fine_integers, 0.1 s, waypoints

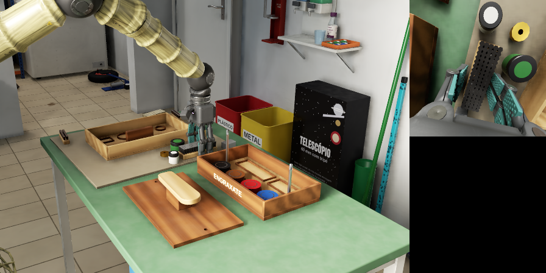R 857 -242 33, -1 -1 -100, -15 99 -1, 52. Camera 291 -1533 633, 38 85 -37, 91 -41 0
85685,-24230,3325,2348,-31207,147,5218

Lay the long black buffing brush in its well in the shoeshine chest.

85719,-24217,3386,2353,-31205,148,3215
